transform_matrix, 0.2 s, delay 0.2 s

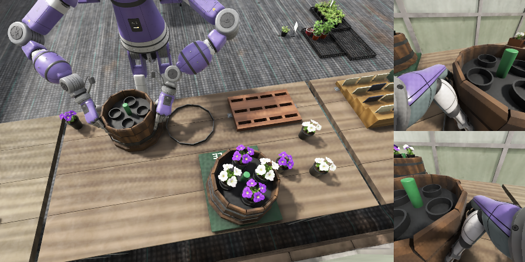R 461 -134 73, -2 51 -86, 100 4 0, 75, tips 13 -15 122, 14 107 123, 6 43 74, -10 40 66. L 454 73 76, 3 -51 -86, -100 -5 0, 77, tips 13 16 121, 15 -107 123, 6 -44 74, -10 -40 66. Base. Camera 997 258 838, -51 1 -86, 6 100 -3
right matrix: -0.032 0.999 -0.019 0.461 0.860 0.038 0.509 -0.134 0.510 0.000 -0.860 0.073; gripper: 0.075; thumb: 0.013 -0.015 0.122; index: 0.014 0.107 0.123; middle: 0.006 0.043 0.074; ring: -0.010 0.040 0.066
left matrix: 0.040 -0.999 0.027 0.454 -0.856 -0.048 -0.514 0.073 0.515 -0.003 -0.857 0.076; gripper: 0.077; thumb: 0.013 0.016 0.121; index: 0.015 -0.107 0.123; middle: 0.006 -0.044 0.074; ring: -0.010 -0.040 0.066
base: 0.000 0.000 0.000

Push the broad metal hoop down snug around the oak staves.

right matrix: -0.033 0.999 -0.022 0.460 0.858 0.040 0.513 -0.127 0.513 -0.002 -0.858 0.060; gripper: 0.061; thumb: 0.019 -0.007 0.124; index: 0.016 0.104 0.124; middle: 0.006 0.043 0.075
left matrix: 0.040 -0.999 0.020 0.452 -0.855 -0.044 -0.516 0.067 0.516 0.004 -0.856 0.061; gripper: 0.063; thumb: 0.018 0.008 0.125; index: 0.017 -0.104 0.124
